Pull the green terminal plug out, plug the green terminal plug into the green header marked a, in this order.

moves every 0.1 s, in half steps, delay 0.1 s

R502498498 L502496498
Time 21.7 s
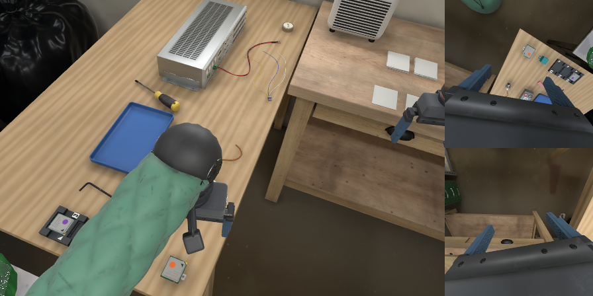C554 R622645362500600500401500512110e730607298 L494643307500600500401500511110e435609198

B502500500
B507502500
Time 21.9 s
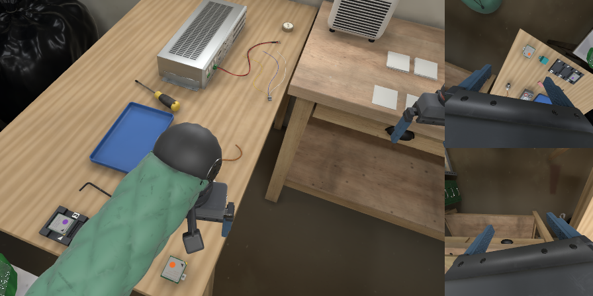C554 R622645362500600500401500512110e730607298 L494642307500600500401500511110e435609198

B513504500
B520505500
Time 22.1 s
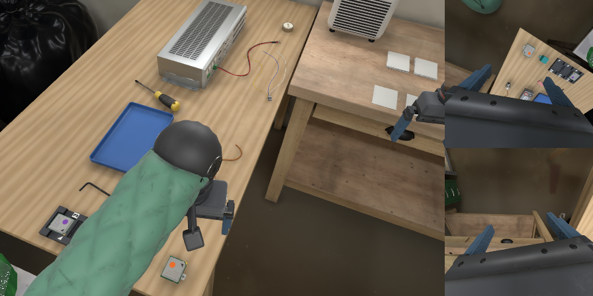C554 R622645364500600500401500512110e730607299 L494642309500600500401500511110e435609199

B526506499
B531507499
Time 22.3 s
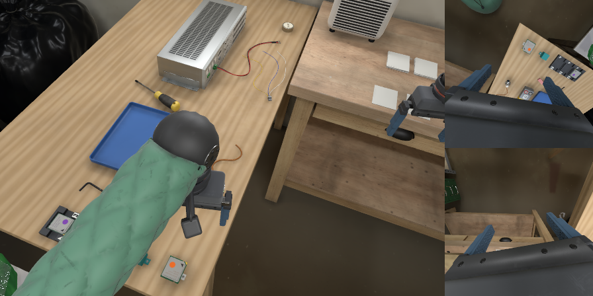C554 R622645368500600500401500512110e729608304 L493642312500600500401500511110e434609204

R503496497 B534508500
B538510500
